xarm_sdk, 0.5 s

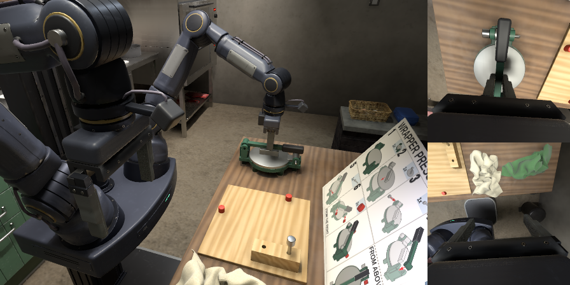R 326 -299 297, 0 0 -100, 0 -100 0, 110. L 468 279 87, 0 4 -100, 5 -100 -4, 15. Base. Camera 544 -548 562, -28 82 -50, 95 31 -1
right.set_servo_cartesian([325.8, -299.4, 297.5, 180.0, 0.1, 0.0])
right.set_gripper_position(850)
left.set_servo_cartesian([467.7, 279.2, 86.9, -177.5, -0.1, 3.0])
left.set_gripper_position(120)
base.move(0.0, 0.0, 0.0)

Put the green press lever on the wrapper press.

right.set_servo_cartesian([325.9, -299.8, 297.4, 180.0, 0.1, 0.0])
left.set_servo_cartesian([467.8, 279.6, 80.2, -179.6, -0.1, 3.0])
left.set_gripper_position(0)
